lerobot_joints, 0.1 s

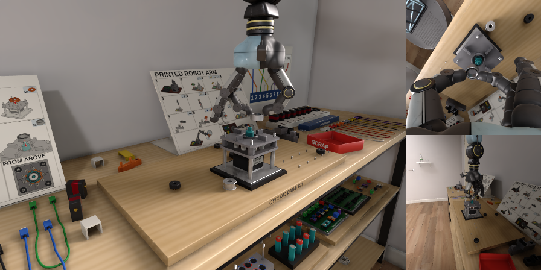R joints -37 55 -3 119 21 7 -30, 491 295 171, 0 0 -100, 71 70 0, 23, tips 0 -27 158, 30 97 176, 0 20 160, -30 95 176. Torso joints 859. Camera 73 726 293, 80 -53 -29, -55 -83 -1
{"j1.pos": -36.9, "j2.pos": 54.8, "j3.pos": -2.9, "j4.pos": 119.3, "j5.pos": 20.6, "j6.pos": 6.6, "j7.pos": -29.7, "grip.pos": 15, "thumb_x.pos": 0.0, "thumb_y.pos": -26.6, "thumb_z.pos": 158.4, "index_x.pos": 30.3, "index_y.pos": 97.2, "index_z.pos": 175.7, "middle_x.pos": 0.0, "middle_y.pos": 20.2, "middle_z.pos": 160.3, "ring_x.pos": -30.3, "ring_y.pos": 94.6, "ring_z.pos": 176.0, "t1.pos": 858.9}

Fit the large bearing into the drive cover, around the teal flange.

{"j1.pos": -38.6, "j2.pos": 55.8, "j3.pos": -3.2, "j4.pos": 117.4, "j5.pos": 21.0, "j6.pos": 7.2, "j7.pos": -28.6, "grip.pos": 6, "thumb_x.pos": 0.0, "thumb_y.pos": -17.4, "thumb_z.pos": 154.0, "index_x.pos": 30.3, "index_y.pos": 96.9, "index_z.pos": 175.9, "middle_x.pos": 0.0, "middle_y.pos": 5.7, "middle_z.pos": 153.2, "ring_x.pos": -30.3, "ring_y.pos": 94.3, "ring_z.pos": 176.1, "t1.pos": 858.9}
